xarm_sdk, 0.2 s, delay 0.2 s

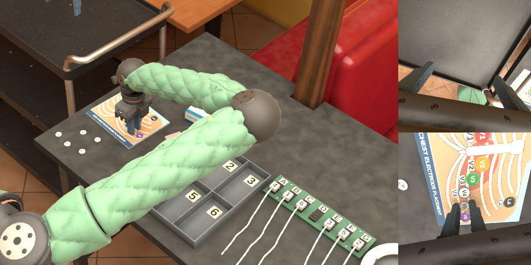R 664 -53 818, 0 0 -100, 100 -5 0, 18. L 819 341 1001, 0 0 -100, 0 -100 0, 110. Camera -418 -920 2204, 60 36 -71, 55 -83 5
right.set_servo_cartesian([663.9, -53.4, 818.0, -180.0, -0.2, 86.9])
right.set_gripper_position(136)
left.set_servo_cartesian([818.9, 341.1, 1001.3, -180.0, 0.1, 0.0])
left.set_gripper_position(850)

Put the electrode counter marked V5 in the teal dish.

right.set_servo_cartesian([668.3, -53.6, 832.3, -179.9, -0.2, 86.9])
right.set_gripper_position(131)
left.set_servo_cartesian([819.2, 341.2, 1001.0, -179.9, 0.1, 0.0])
